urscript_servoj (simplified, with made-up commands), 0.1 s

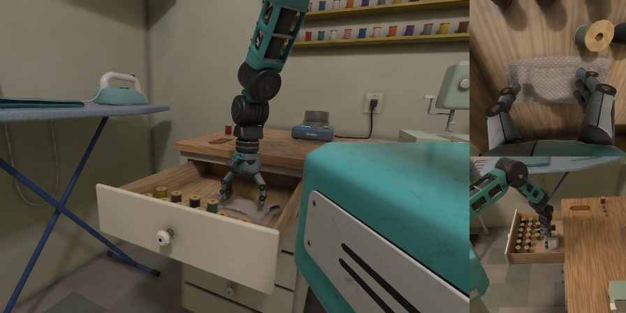R joints -12 71 85 -1 24 -41, 546 117 682, 0 2 -100, 60 80 1, 83, tips 0 -50 122, 19 48 124, 0 48 124, -19 47 124. Camera -28 276 936, 95 -21 -24, -21 -98 4
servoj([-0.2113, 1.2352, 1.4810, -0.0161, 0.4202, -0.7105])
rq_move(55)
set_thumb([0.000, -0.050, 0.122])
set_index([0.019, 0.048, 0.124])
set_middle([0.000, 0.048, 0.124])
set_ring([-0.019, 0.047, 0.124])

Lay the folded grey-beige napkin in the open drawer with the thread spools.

servoj([-0.2168, 1.2525, 1.4402, -0.0173, 0.4421, -0.7046])
rq_move(90)
set_thumb([0.000, -0.044, 0.122])
set_index([0.019, 0.038, 0.123])
set_middle([0.000, 0.038, 0.123])
set_ring([-0.019, 0.036, 0.123])
